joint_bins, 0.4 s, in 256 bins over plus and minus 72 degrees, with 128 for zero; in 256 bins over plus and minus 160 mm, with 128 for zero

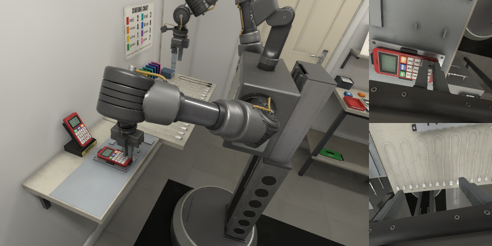R joints 161 12 -147 120 -29 47 -172, 421 -179 277, 0 0 -100, 0 -100 0, 110. L joints 114 33 -125 116 -63 8 -107, 476 253 38, 0 0 -100, -99 10 0, 11. Torso joints 674. Base. Camera 208 790 645, 10 -80 -59, -97 -22 14

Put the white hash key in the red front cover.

128 128 128 128 128 128 128 255 129 128 128 129 128 128 129 39 128 128 128 128
